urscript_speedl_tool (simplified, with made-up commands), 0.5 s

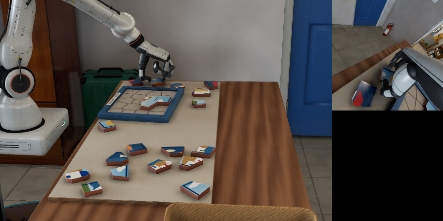R -60 665 2016, 0 100 1, 97 0 26, 27, tips 23 33 157, 24 100 157, 9 63 91, -14 58 81, -31 59 73. Base. Camera 697, -1 37 93, 100 3 0

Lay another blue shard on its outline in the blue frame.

speedl(in_tool([-0.130, -0.025, -0.069, 0.00, 0.00, 0.28]), a=5)
rq_move(232)
set_thumb([0.000, 0.000, 0.000])
set_index([0.000, 0.000, 0.000])
set_middle([0.000, 0.002, -0.002])
set_ring([0.000, 0.002, -0.002])
set_little([-0.001, 0.001, -0.002])
set_base([0.000, 0.000, 0.000])
